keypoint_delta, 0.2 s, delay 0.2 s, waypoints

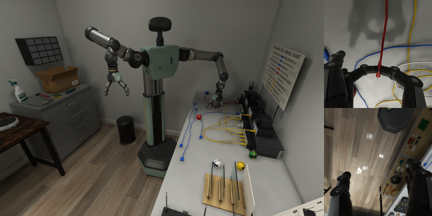R -318 397 993, 0 100 0, 100 0 8, 126, tips 0 -75 145, 23 74 147, 0 74 147, -23 74 147. L 500 702 1320, -4 100 4, 87 5 -49, 1, tips 0 12 127, 23 -81 144, 0 -7 129, -23 -82 144. Base. Camera 764, -1 46 89, 100 2 0

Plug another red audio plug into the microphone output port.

R500500500500501498500500499m500500500r500500500 L543458511491500503495500486t500482487i500502501m500530473r500503501 B500500500
